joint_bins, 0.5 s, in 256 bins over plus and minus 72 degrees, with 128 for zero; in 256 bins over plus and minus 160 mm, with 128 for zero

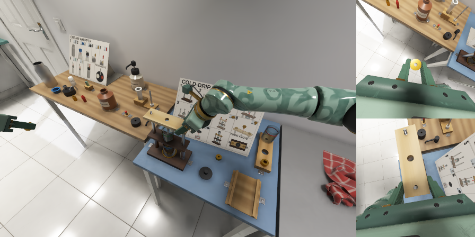R joints 85 36 -95 105 -123 58 -3, 497 -46 243, 28 47 -83, 87 -50 1, 58. L joints 45 84 -46 99 -111 60 -17, 499 485 284, 55 -13 -82, -23 -97 0, 26. Torso joints 405. Base. Head -4 45. Camera 125 -5 664, 70 -5 -71, -7 -100 0

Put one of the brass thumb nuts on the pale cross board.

128 128 128 128 128 128 128 168 128 128 128 128 128 128 128 39 128 128 128 128 128 128
